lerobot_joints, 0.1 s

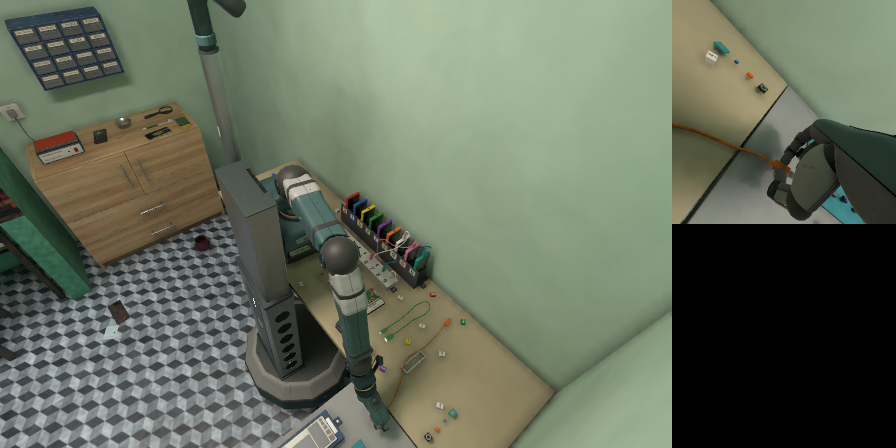R joints 98 79 82 -19 -8, -19 -598 22, -8 0 -100, -4 -100 0, 1, tips 20 35 106, 19 58 108, 6 45 63. Torso joints 806. Base. Camera -306 -786 1249, 38 57 -73, 84 -55 1
{"j1.pos": 98.4, "j2.pos": 79.4, "j3.pos": 81.9, "j4.pos": -18.6, "j5.pos": -8.0, "grip.pos": 1, "thumb_x.pos": 19.7, "thumb_y.pos": 35.4, "thumb_z.pos": 106.2, "index_x.pos": 19.3, "index_y.pos": 57.8, "index_z.pos": 108.0, "middle_x.pos": 6.4, "middle_y.pos": 44.9, "middle_z.pos": 62.9, "t1.pos": 806.2, "forward.pos": 0.0, "left.pos": 0.0, "turn_left.pos": 0.0}

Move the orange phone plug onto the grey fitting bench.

{"j1.pos": 98.8, "j2.pos": 82.2, "j3.pos": 79.0, "j4.pos": -18.6, "j5.pos": -8.2, "grip.pos": 0, "thumb_x.pos": 21.8, "thumb_y.pos": 51.5, "thumb_z.pos": 96.0, "index_x.pos": 21.4, "index_y.pos": 42.4, "index_z.pos": 98.0, "middle_x.pos": 6.5, "middle_y.pos": 44.9, "middle_z.pos": 62.9, "t1.pos": 806.2, "forward.pos": 0.0, "left.pos": 0.0, "turn_left.pos": 0.0}
